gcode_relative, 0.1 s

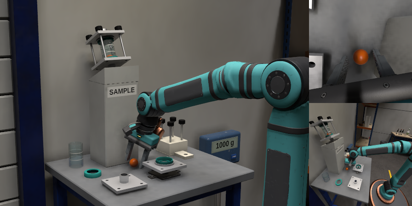R 575 262 24, 22 22 -95, 67 68 31, 52. Camera -888 584 529, 95 -25 -19, -26 -97 1

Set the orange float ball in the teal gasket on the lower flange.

G91 G1 X0.0 Y0.0 Z0.0 A0.0 B0.0 C0.0 S12.1
